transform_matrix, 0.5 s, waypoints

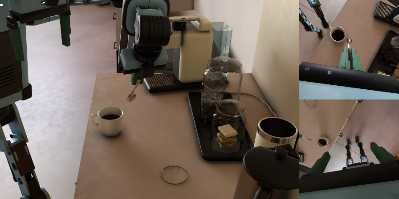R 433 5 364, 0 0 -100, 0 -100 0, 110. L 493 243 218, -46 23 -85, 44 90 0, 7. Camera 1152 -428 707, -58 64 -51, 73 68 2
right matrix: 1.000 0.000 -0.002 0.433 0.000 -1.000 -0.005 0.005 -0.002 0.005 -1.000 0.364; gripper: 0.110
left matrix: -0.767 0.444 -0.463 0.493 0.378 0.896 0.234 0.243 0.519 0.005 -0.855 0.218; gripper: 0.007

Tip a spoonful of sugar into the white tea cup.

right matrix: 1.000 0.000 0.002 0.432 0.000 -1.000 -0.004 0.006 0.002 0.004 -1.000 0.366
left matrix: -0.475 0.803 -0.359 0.484 0.632 0.595 0.497 0.306 0.613 0.009 -0.790 0.258; gripper: 0.000
